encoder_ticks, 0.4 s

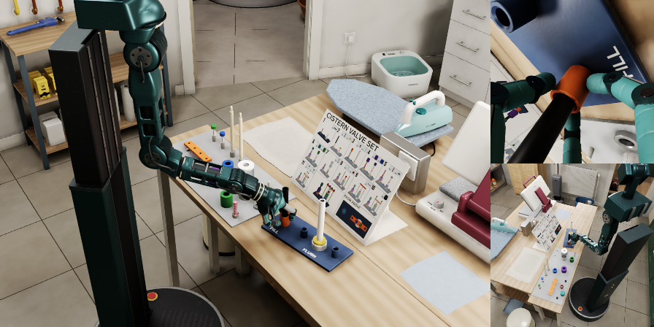R joints -3 -7 82 9 -15 -159, 468 76 47, 36 37 -86, -92 30 -26, 37, tips 0 -28 153, 22 13 152, -23 13 153. Torso joints 836. Base. Camera 620 -1556 1431, -14 80 -58, 99 16 -1
2013,1974,2980,2145,1876,243,37,0,-28,153,22,13,152,-23,13,153,836,0,0,2048

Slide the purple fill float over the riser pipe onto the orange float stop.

2012,1974,2983,2144,1873,244,45,0,-32,152,26,16,153,-27,16,153,836,0,0,2048
